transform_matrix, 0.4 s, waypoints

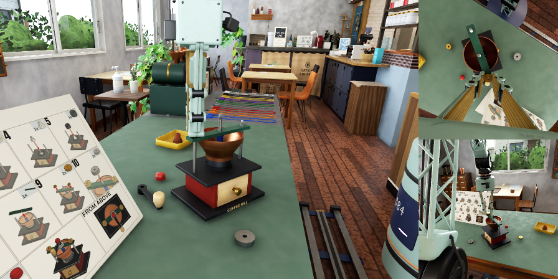R 639 94 204, 0 0 -100, -36 93 0, 25. Camera 503 674 380, 17 -93 -34, -98 -19 2
matrix: -0.934 -0.358 0.000 0.639 -0.358 0.934 -0.001 0.094 0.000 -0.001 -1.000 0.204; gripper: 0.025

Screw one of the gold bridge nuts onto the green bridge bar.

matrix: -0.934 -0.357 0.000 0.639 -0.357 0.934 0.000 0.094 0.000 0.000 -1.000 0.204; gripper: 0.038
